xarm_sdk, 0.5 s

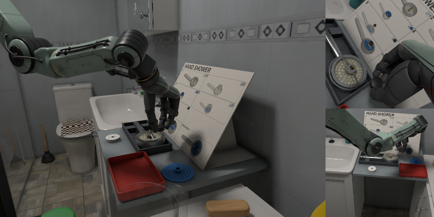R 709 -35 105, -1 1 -100, 50 87 0, 22, tips 19 34 149, 30 76 150, 7 74 149, -13 51 67. Base. Camera 826 -662 342, -16 95 -28, 99 16 -2
arm.set_servo_cartesian([709.5, -34.6, 105.2, 179.9, -0.6, 150.1])
arm.set_gripper_position(160)
arm.move_thumb(18.9, 34.2, 148.8)
arm.move_index(30.5, 75.6, 150.4)
arm.move_middle(7.5, 74.3, 149.4)
arm.move_ring(-13.4, 51.4, 67.4)
base.move(0.0, 0.0, 0.0)

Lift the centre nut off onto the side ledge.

arm.set_servo_cartesian([726.7, -52.5, 49.6, 179.9, -0.1, 131.2])
arm.set_gripper_position(52)
arm.move_thumb(19.8, 45.6, 145.9)
arm.move_index(29.8, 68.6, 148.3)
arm.move_middle(7.5, 71.1, 148.3)
arm.move_ring(-13.4, 51.4, 67.3)
